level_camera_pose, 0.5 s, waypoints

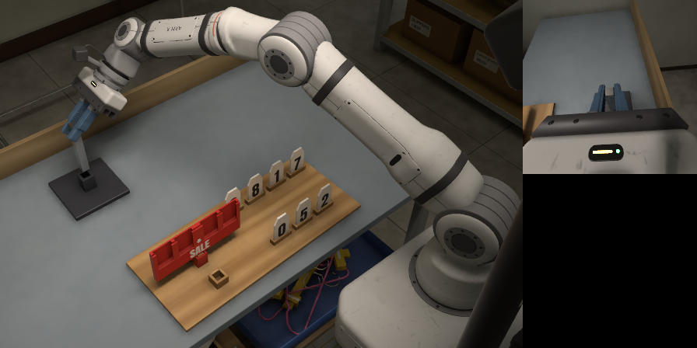R -372 875 951, -60 63 -49, -63 0 78, 15. Base. Camera 1872, 0 72 69, 100 -1 0
R407719488440563451437500578015 B500500500

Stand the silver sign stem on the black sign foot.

R407722487440563451437500578000
